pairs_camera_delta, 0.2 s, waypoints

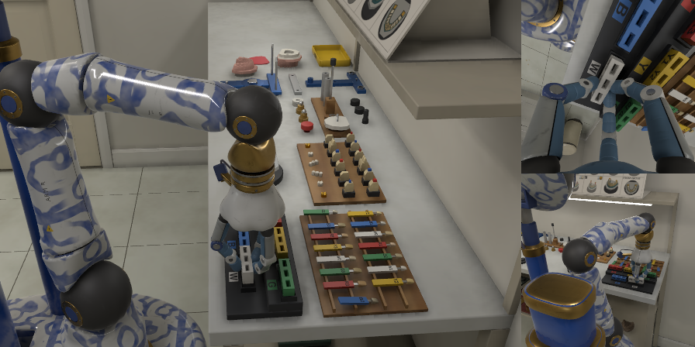R -13 135 840, -1 83 55, 100 -2 5, 11, tips 0 -22 147, 10 6 144, -5 5 146. Base. Camera 596, 0 -86 -52

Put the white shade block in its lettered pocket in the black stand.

position x=+1 y=+4 z=+1 rotation rx=+1.2 ry=+0.9 rz=+0.8 grip=-11 thumb thumb_x=+0 thumb_y=+13 thumb_z=-6 index index_x=+2 index_y=-4 index_z=-1 middle middle_x=+3 middle_y=-12 middle_z=-5 | base forward=+0 left=+0 turn_left=+0.0
